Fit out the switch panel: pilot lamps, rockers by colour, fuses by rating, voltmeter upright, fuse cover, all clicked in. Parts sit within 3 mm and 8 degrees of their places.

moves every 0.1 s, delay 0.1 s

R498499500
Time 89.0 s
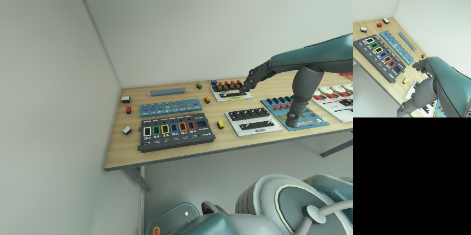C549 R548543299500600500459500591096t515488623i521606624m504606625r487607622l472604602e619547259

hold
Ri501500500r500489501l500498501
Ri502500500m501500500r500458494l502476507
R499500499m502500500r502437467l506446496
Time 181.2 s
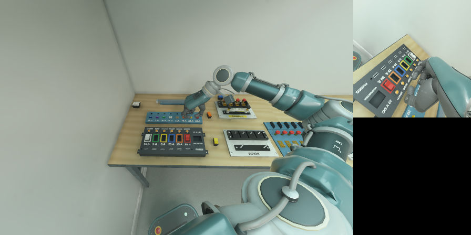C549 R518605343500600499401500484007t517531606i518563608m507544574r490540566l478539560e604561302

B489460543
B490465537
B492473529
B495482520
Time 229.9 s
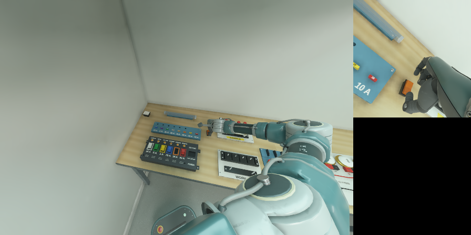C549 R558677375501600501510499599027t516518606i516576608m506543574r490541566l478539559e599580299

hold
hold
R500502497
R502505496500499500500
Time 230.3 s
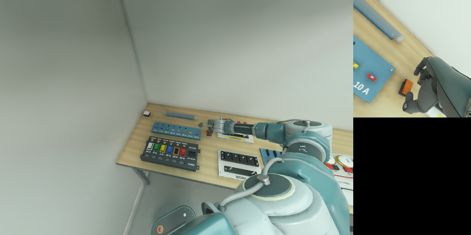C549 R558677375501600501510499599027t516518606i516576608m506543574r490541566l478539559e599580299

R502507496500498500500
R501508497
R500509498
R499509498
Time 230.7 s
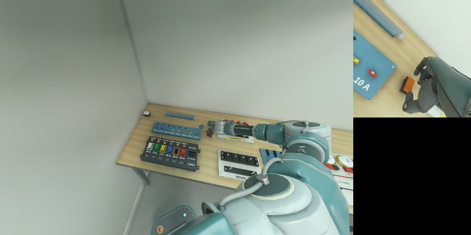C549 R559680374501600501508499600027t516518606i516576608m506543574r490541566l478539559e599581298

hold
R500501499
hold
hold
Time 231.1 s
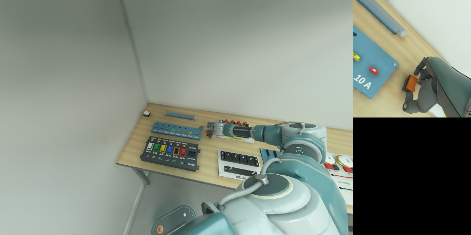C549 R559682374501600501508499600027t516518606i516576608m506543574r490541566l478539559e598583299

Rt501502500i500497500
Rt501504500i500495500
Rt501504500
Rt500503500i500495500
Rt500502500i501495500
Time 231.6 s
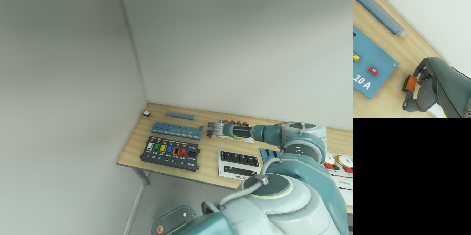C549 R559682374501600501508499600022t517521606i517572608m506543574r490541566l478539559e598583299

Ri501495500
Rt500498500i500499499
Rt500503499i500496498m500500498r500500498l500500499
Rt500508497i501492496m500500497r500500497l501500497
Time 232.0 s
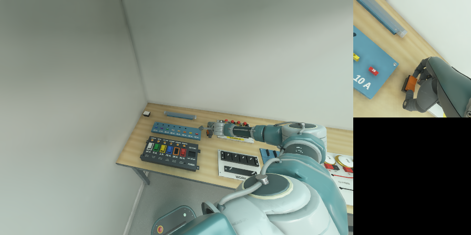C549 R559682374501600501508499600019t517521606i517568608m506543574r490541566l478539559e598583299

Rt501510497i502491496m500500497
R499498498t501511497i502489496m500500497r500500497
R499492498i502488496m500500497r500500497l501500498
R499485498m500500497l500500498
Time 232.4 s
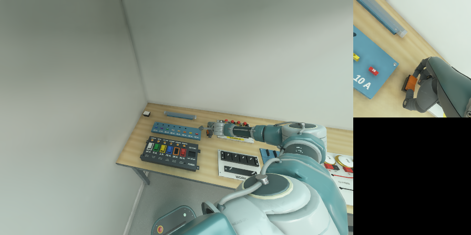C549 R559682374501600501508499600017t517523606i518568607m507543570r490541563l479539556e598582298

R497476497m500500497r500500497l500500498
R492470494m500500497l500500498
R482471487500501500500m500500497r500500497l500501498e505485500
R471478480500502500500
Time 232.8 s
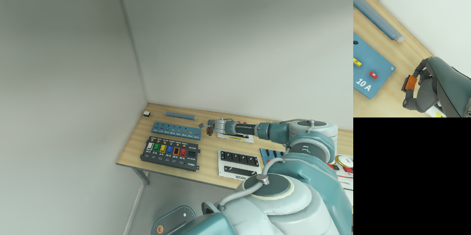C549 R557672372501600501508499600017t517524607i517568608m507543567r491540559l479540554e601576298

R462487475499503500500m500500497r499501498l500501498
R455495470499503500500
R453499469500503500500
R452500468500503500500m500502499r500501499l500501499
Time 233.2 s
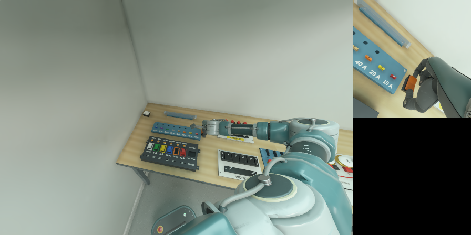C549 R543668363501600501512499599017t517524607i517568608m507543564r490541557l479541552e600578299

R452499469500503500500e482523510
R452499469500503500500e478525511
R453499469500503500500r500501499e475527510
R453500468499503500500e472528509
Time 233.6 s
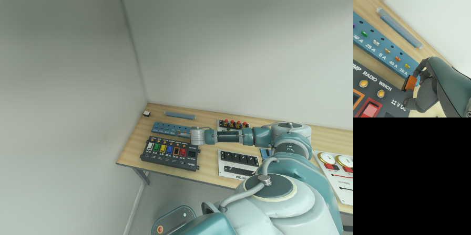C549 R523667351501600501517499599018t517524607i517568608m507545563r490542556l478542551e592588303

R456501470500502500500e470528508
R460504474500502500500e470527505
R471509481e476521502
R483511488500501500500
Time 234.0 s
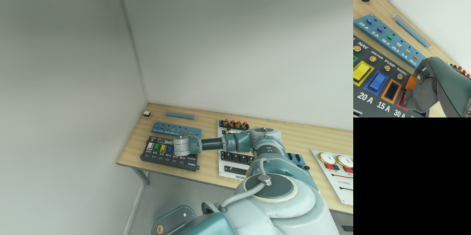C549 R503669337501600500521500598018t517524607i517568608m507545563r490543556l478542551e577603306

R493508494
R498503497
hold
hold
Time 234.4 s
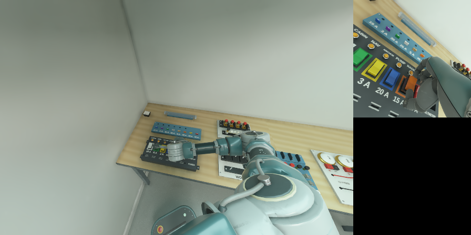C549 R501672336501600500521499598018t517524607i517568608m507545563r490543556l478542551e575605306

R500502500500500501500
R500504500500500502500
R500505499
R500505499
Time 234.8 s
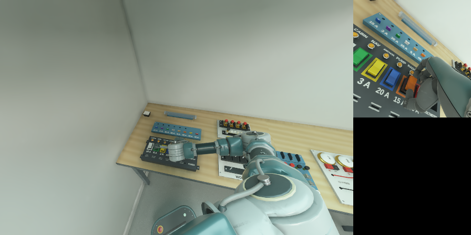C549 R501673336500600500521500598018t517524607i517568608m507545563r490543556l478542551e576605305

R499506498
R499505498
R499503499
hold
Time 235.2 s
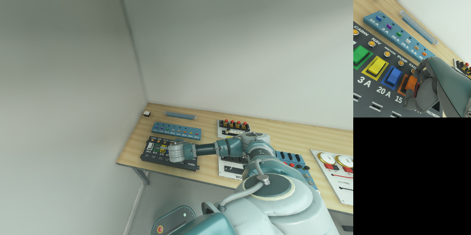C549 R501675336499600500521500598018t517524607i517568608m507545563r490543556l478542551e575606305

R500501499
hold
R500501499
R500505499
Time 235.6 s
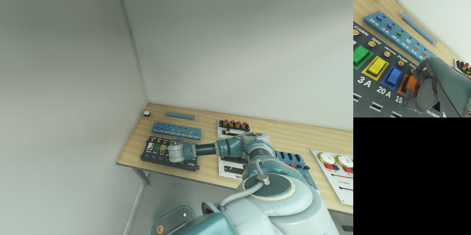C549 R501676336499600500521500598018t517524607i517568608m507545563r490543556l478542551e575606305

R500509499
hold
R500504499
hold
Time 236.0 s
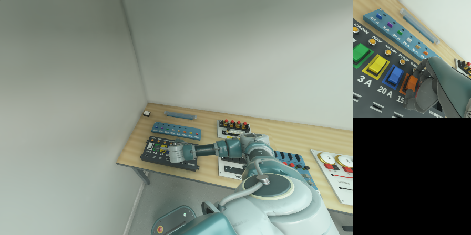C549 R501678336499600500521500598018t517524607i517568608m507545563r490543556l478542551e575607305

hold
Rt500505498i501494498
Rt500499500i500499500
Ri500501500
Rt500498500i500502500
Rt500497500i500503500
Rt499497500i499503500
Rt498494500i499508500m500499504r500500503l500499503
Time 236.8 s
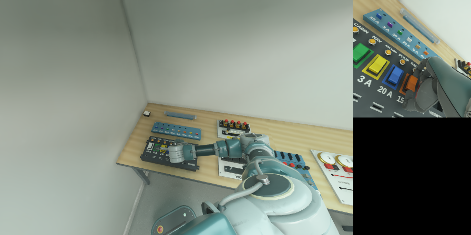C549 R501678336499600500521500598021t517521606i517570608m507545563r490543556l478542551e575607305

Rt497494501i498508500m500498507r500499504
Rt497495501i499506500m500498507r500498507l501498506
Rt500499500m500499507l500499504
R499497499t501502499r500500504l500500503
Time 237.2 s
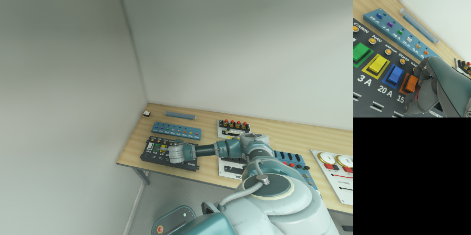C549 R501678336499600500521500598030t514515607i516576607m507543570r490541561l478540555e575607305

R499492499m500501503r500500502l500500502
R499489496i500500501r500500502
R498492489500500498500t501501500i500498500m500500501
R496497483r500500502l501500501
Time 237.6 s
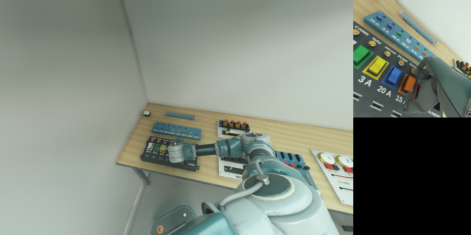C549 R501675335500600500521500598028t516518606i516578608m507544574r490541565l478540558e575606304

R495501481
R496503485
R498506492l500499501
R499510497e498501501
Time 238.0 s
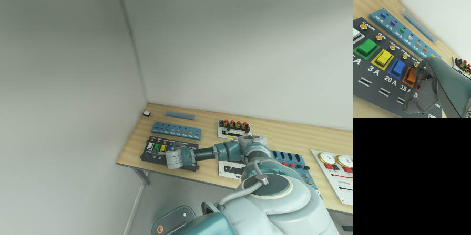C549 R499676329501600500521500598027t516518606i516576608m507543574r490541566l479540559e574608303

R500514499
R500519497
R500523496
R499524495i499501505
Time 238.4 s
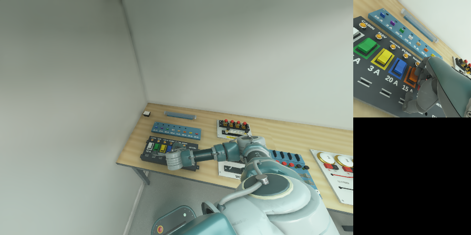C548 R499679331501600504522496598026t516518606i517575603m507543574r490541566l479539560e572610304

Ri499502507
R499518495i499503509
Ri498503510
Ri498504511
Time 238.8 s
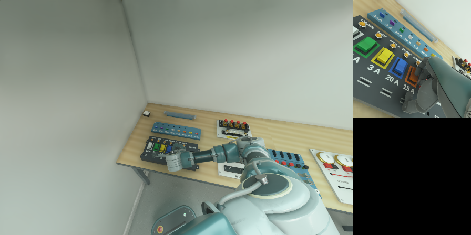C548 R499679331500600506522494597025t516518607i517574602m507543574r490541566l479539560e572610304

R499515495t500506500i499499507
R499509495t501511500i500493505
R500502496t501511500i501491504
R500495496494499499500i501490503
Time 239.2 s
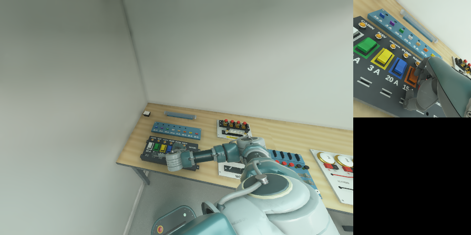C549 R499678331501600505522495597018t517525607i517573605m507543574r490541566l479539560e572610304

R506489501496500499500t500501500i500498501
R515485512499501499500t500498499i500498499m500500499r500500499l500501499
R526486526502501500500t500503497i501496497m500500497r500500497l501500498e521476505
R533494535503502500500t501508496i502490496l501500497e524473503
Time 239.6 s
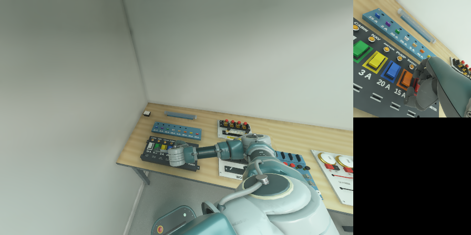C549 R504673333502600502523498597012t517528606i517568607m507543574r490541566l479539559e576607304

R538499540503503499500t500501501i500497501m500500501r500500501l500500501
R538500541503503499500t500499502i499501502r500500502
R538500541504502499500t500502500i500498500m500500499r500500499l500501500
R538500540504502499500t500498501i500500501m500500501r500500501l500500501
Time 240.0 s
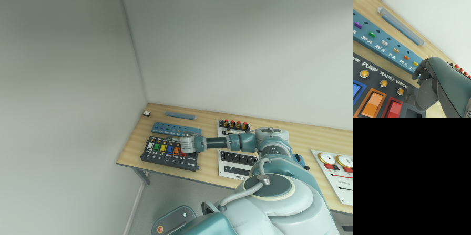C549 R519673350503600506526494596007t518532606i518563607m507543573r490541566l479539559e585597304

R537502539504503499500t501503499i501495499m500500499r500500499l500500499
R533505536504503500500t500497501i500502501m500500502r500500502l500500501e507489501
R526511527503502500500r500500501
R515515516502501500500i499503501
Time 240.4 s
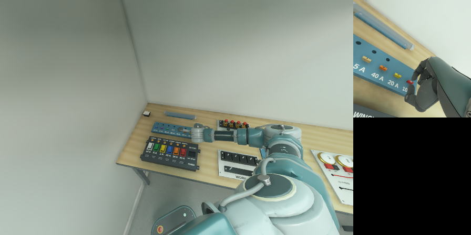C549 R534674367504599511530488595005t518532606i518561607m507543573r490540566l478539559e590591303

R506514506
R501507501
hold
hold
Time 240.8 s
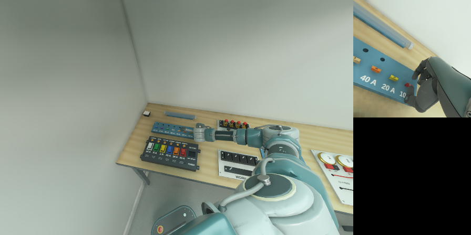C549 R537679370504599512530487595007t518531606i518563607m507543574r490540566l478539559e589592303

R501505499501500499500
R501511499
R500512499
R500509499
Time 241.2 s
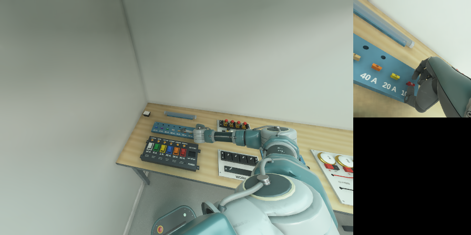C549 R538682370505599513530487594007t518531606i518563607m507543574r490540566l478539559e588594303

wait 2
R500500499t500500501
hold
Rt500502501i500498501
Rt500505500i501495500
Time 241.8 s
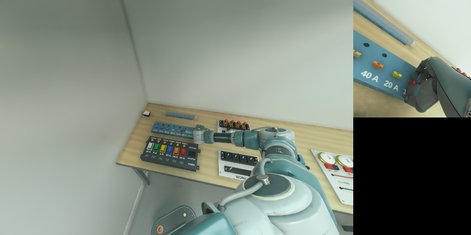C549 R538684370505599513530487594007t518531606i518563607m507543574r490540566l478539559e587595303

hold
Rt500503500i501495500
Ri500495500
Rt500501500i500495500
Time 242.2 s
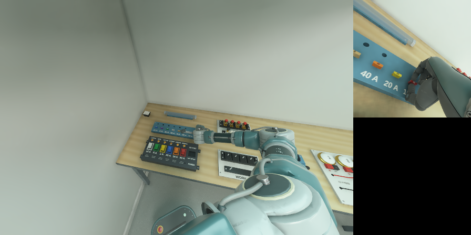C549 R538684370505599513530487594000t518536606i519557608m507543574r490540566l478539559e587595303

Rt500501501i500495500
Rt500502501
Rt500502499i501496498
Rt502511493i503489492m500500498r500500497l501500498
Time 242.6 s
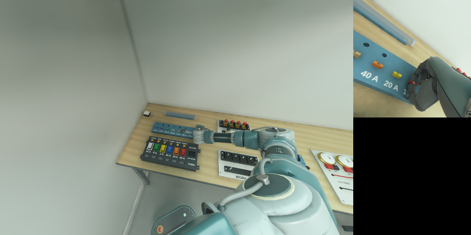C549 R538684370505599513530486594000t518537607i519553609m507543574r490540566l478539559e587595303

Rt503519486i505482485m500500497
Rt503521485i505480483m500500497r500500497l501500497
R499498499t503522485i505478483m500500497r500500497
R499493499m500500497l500500498
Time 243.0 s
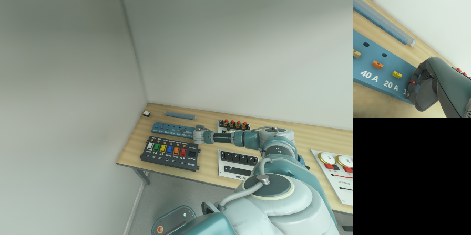C549 R538684370505599513530487594000t518538606i519553608m507543571r490540563l479539557e587595303

R499486498i505478482m500500497r500500497l500500498
R496479496t503522483m500500497r500500497l500500498
R490475494
R478478488m500500497r500501497l500501498
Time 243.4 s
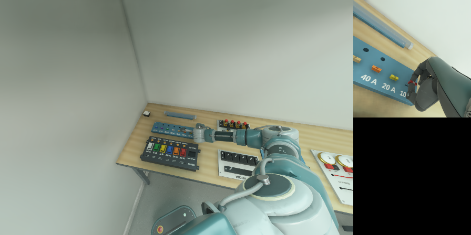C549 R536676369505599513530486594000t518538606i519552609m507543567r491540559l479540554e589592303

R465485482e489506507
R456492478e480514509
R452496476m500501498r499501498l500501498e475519508
R451499474e471523507
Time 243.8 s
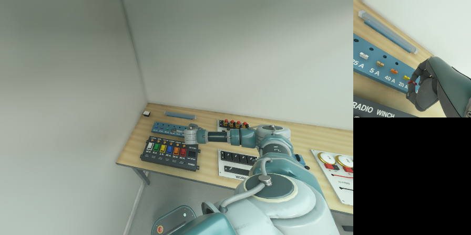C549 R522672362505599513530487594000t518538606i519552609m507543565r491541557l479541553e585595305

R451499474e468523506
R451499475e466523505
R451499475e463522505
R451499475e461521503
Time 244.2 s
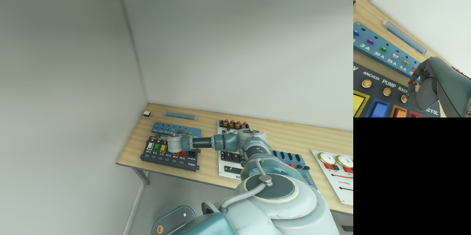C549 R501672352505599513530487594000t518538606i519552609m507544563r490542556l478541551e572605308

R451499474500501500500e459520501
R451499474e457518500
R451500474e455516498
R451499475e454514496
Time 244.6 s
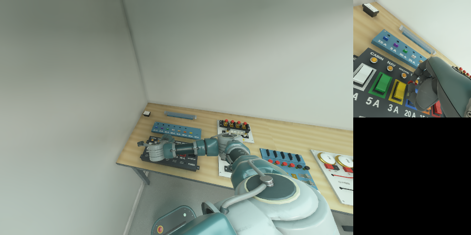C549 R481672341505599512531487594000t518538606i519552609m507544563r490542556l478541551e555613308

R451499475e454513494
R454501476e456511492
R459504478e460508491
R471507484
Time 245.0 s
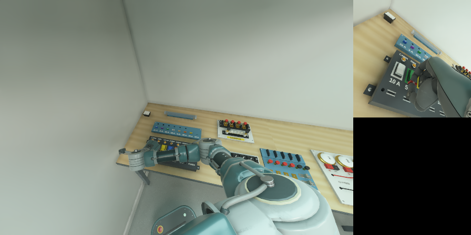C549 R460673331505599512531487594000t518538606i519552609m507544563r490542556l478541551e531620305

R482510491
R493508495
R498503498
hold
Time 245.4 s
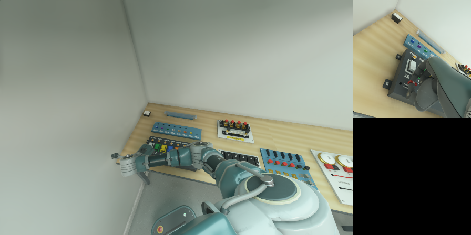C549 R455676328505599512531487594000t518538606i519552609m507544563r490542556l478541551e527621303

hold
R500502499
R500505498501499500500
R500506498
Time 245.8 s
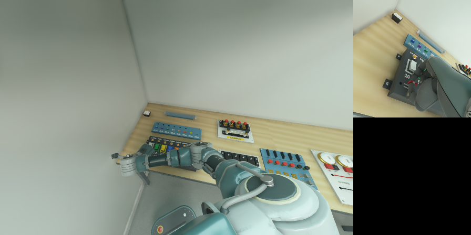C549 R455677328505599512531487594000t518538606i519552609m507544563r490542556l478541551e527621303

R500505499500499500500
R499505500
R500506500
R501507499
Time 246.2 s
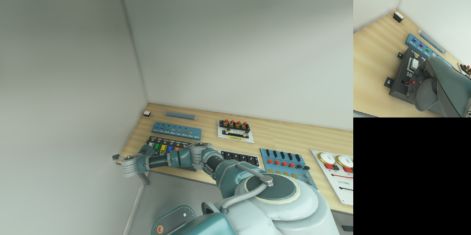C549 R455679329504599512530487595000t518538606i519553609m507544563r490542556l478541551e527622302

R502508499
R500508500t503522485i505478481m500501499r500501500
R498509501
R500509501
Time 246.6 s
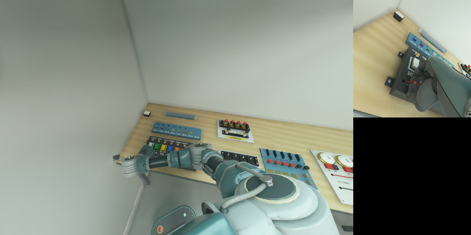C549 R454681329504599512530487595000t517539604i520551607m507545563r490542556l478541551e526622302

R503508500t505520488i505480485
R501508501
R499508501
R500508501
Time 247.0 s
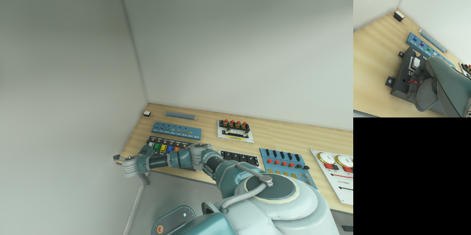C548 R455681329504599513530487595000t517539603i519551606m507545562r490543556l478541551e526622302

R503509500
R502509501
R500508501
R500503500
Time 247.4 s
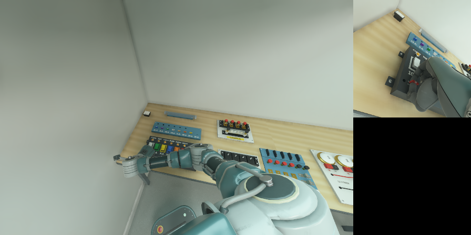C548 R455681329504599513530487595000t517539603i519551606m507545562r490543556l478541551e526622302

R500499500
R500499499
R500499499t504521486
hold
